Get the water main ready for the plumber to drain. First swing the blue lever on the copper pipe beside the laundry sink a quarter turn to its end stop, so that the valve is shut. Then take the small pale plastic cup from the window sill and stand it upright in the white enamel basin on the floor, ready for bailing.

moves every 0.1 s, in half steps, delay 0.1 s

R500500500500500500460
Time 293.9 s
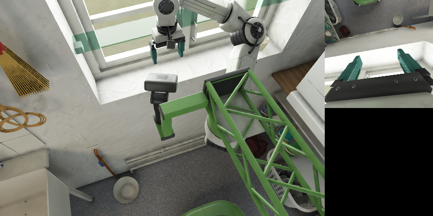C558 R500648402500600500405500469094e572629411

R499502494496502505460
R500506487490506515460
R501510480484508523500
R500512474480510527461
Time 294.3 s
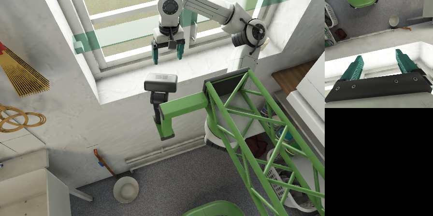C558 R500649400493600495405491472081e574631411

R499514470477510531500
R498514467474512531500
R497514466473514532500
R494514466473514532500
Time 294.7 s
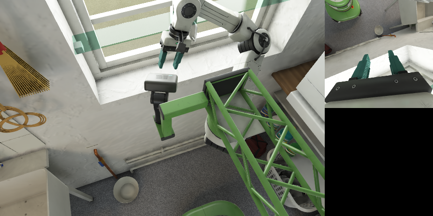C558 R500652394469593480407466483046e583644414

R494516466472512531500e541578503
R491516467471512528500e538578501
R490516468471512528500e533580498
R489514470470512530500
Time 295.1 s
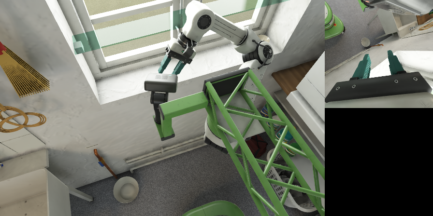C558 R498655387447578467417444502046e592660415

R487514471469512528500
R485514472469510528500
R482514475468508526500
R481512479467504524500
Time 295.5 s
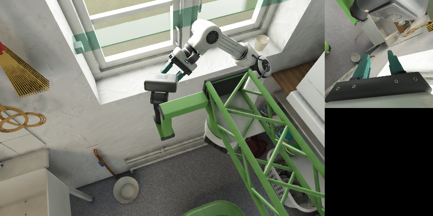C558 R495659380429555456432430523046e597680414

R477510484465502526500
R477510486464500525500
R475510490465498523500
R472510493465496523500
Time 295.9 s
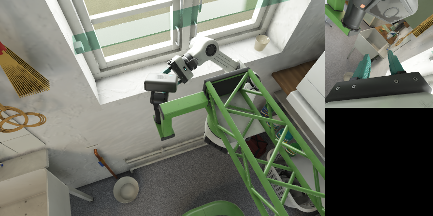C558 R490661377421528446446428543046e594702411

R471508494464494522500
R471508494464492522500
R470508496465492520500e451590465
R471508497463492519500e451584459
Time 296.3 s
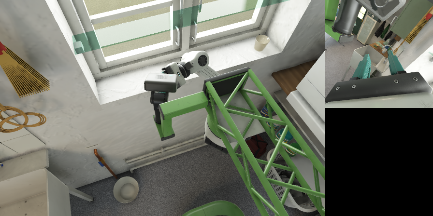C558 R483663376421498439455433559046e584725406

R471508497463490519500
R471510497463490519500
R471510497463490519500
R473512495463490519500
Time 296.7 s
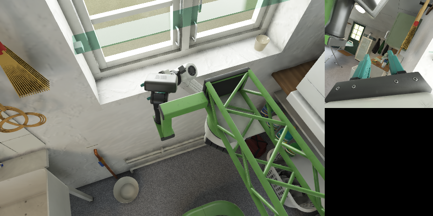C558 R477665375428470438459446573046e572743395

R471514497463488519500
R471516497463488519500
R473520498465488517500
R473522498465488517500
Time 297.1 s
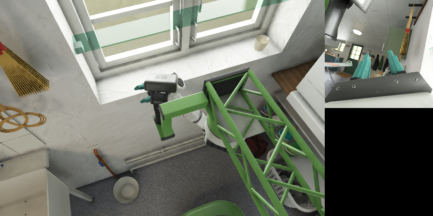C558 R471669375440443444459462583046e558758379

R473526501463488516500
R475528502463486516500
R475532502463486516500
R473534504462488515500
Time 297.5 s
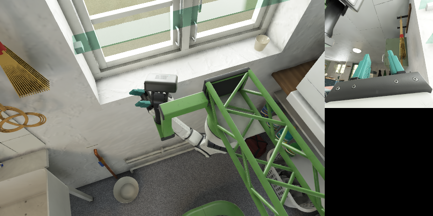C558 R465675375453423457454480587046e547767360

R476536504462488515500
R476540504462486515500
R477544502463486513500
R479544503463488513500
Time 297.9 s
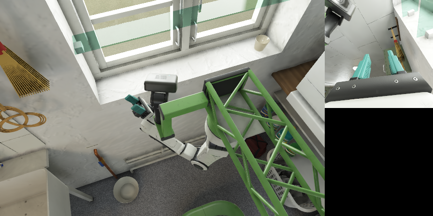C558 R460683376466408478447499585046e541769344

R479546503461488512500
R479550503460486511500
R480550502461486509500e490496450
R479552501461486509500e490494453
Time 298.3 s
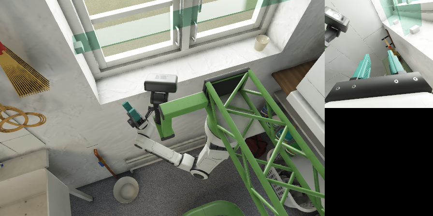C558 R455694377476403503438518576046e539770333

R479554501461488509500e490494453
R480556499461488509500
R478556498461486509500
R476556498460486508500
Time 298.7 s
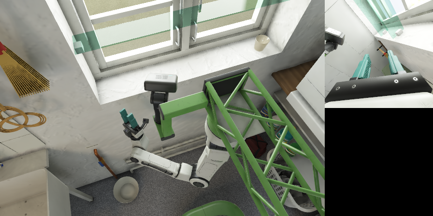C558 R451706377481406529429533562046e537768322

R474558497460488508500
R471558494458490510500
R468558494458490510500
R467558493461490509500
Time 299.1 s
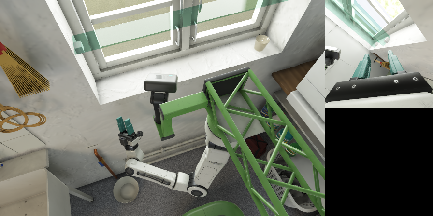C558 R445719376484418555422545543046e533766311

R462558492460490511500
R460558492460490511500e462474455
R455560491460492511500e459472458
R452560492458492510500e455468460
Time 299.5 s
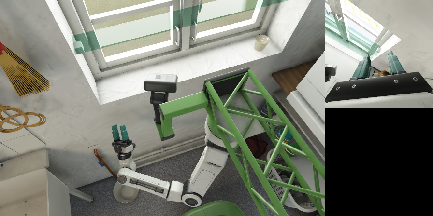C558 R436732374485436576415548524046e525760301

R449560489458492510500
R448560491460492511500
R445560488459492512500
R443560487459494512500
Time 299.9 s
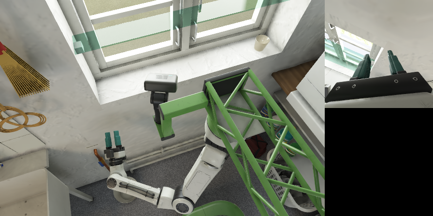C558 R425746372485461591410544504046e514753293

R442560486460494511500e449462483
R439560486460494511500e449462489
R437558485459494512500e447458492
R436558483457494511500e446456497
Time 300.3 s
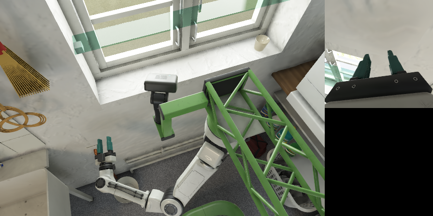C558 R412759369484489598407534488046e502744289

R436558483458494510500
R434556482460494511500
R434556482459494512500
R434554482457494511500
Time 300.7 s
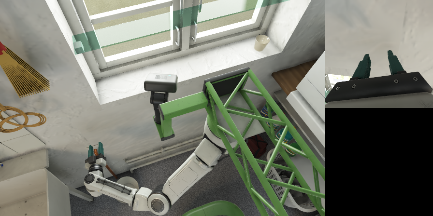C558 R398771365480517596405520476046e490734290

R438548480458496510500
R443542481462496508500
R453536484468496507500e464476530
R463528488476498506500
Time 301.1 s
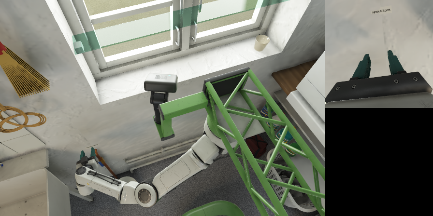C558 R385782361475543587405505470046e479725295

R476518491486498504500
R491508495493498502500
R498500499
hold
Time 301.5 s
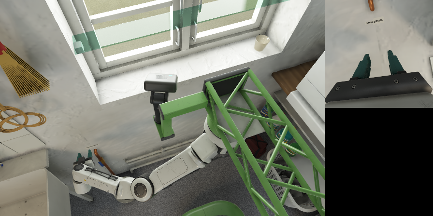C558 R381785360473550582405500469046e475723300

hold
R500502500
R500508500e500508500
R502516501e501518498
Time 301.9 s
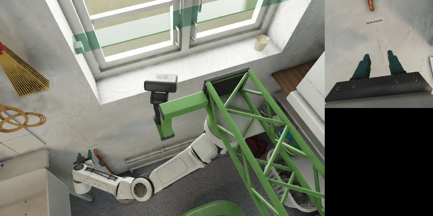C558 R380785360473550582405500468046e475722300

R500524500e501528498
R500530500e500534500
R500540500e499538502
R500546500e498542506
